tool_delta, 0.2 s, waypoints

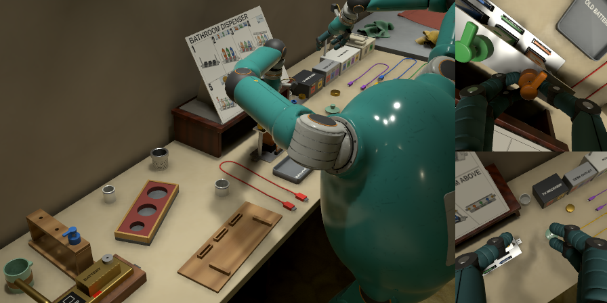R 354 666 1719, -24 82 52, 91 0 42, 50, tips 0 -34 146, 12 33 147, -12 33 147. L 144 836 1515, -1 100 1, -7 1 -100, 19, tips 0 19 144, 12 -22 147, -12 -14 145. Base. Camera 969, 0 54 84, 100 0 0

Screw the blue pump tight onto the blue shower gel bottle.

R500501500500500500499t500500500i500500500m500500500 L502500470500500500502t500502500i500498500m500498500 B500500499
